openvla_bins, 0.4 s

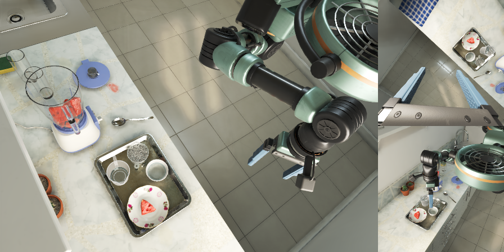R 196 101 608, -17 46 87, -93 -36 1, 80. Camera 1033, 18 -44 -88

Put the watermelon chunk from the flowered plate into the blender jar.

91 146 161 108 126 151 255
